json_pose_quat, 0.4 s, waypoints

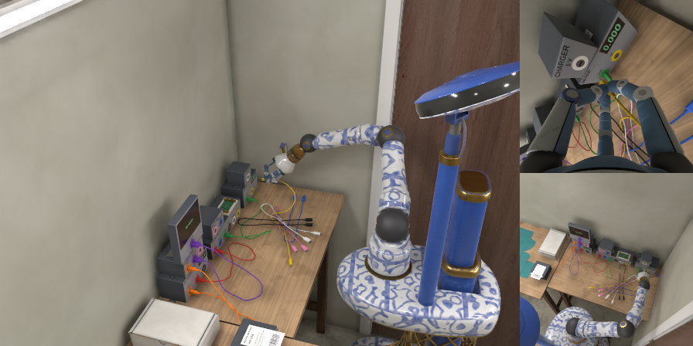R 561 -377 965, 70 -2 -72, -72 6 -70, 2, tips 0 -5 144, 11 4 146, -10 3 146. Base. Camera 140 1453 2189, 20 -82 -54, -98 -21 -4
{"arm": {"position": [0.561, -0.377, 0.965], "rotation": [0.267, -0.634, 0.676, -0.264], "gripper": 0.002, "thumb": [0.000, -0.005, 0.144], "index": [0.011, 0.004, 0.146], "middle": [-0.010, 0.003, 0.146]}, "base": [0.000, 0.000, 0.000]}

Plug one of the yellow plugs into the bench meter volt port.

{"arm": {"position": [0.574, -0.405, 0.885], "rotation": [0.272, -0.619, 0.676, -0.292], "gripper": 0.005, "thumb": [0.000, -0.003, 0.143], "index": [-0.014, -0.003, 0.129], "middle": [0.015, -0.002, 0.130]}}
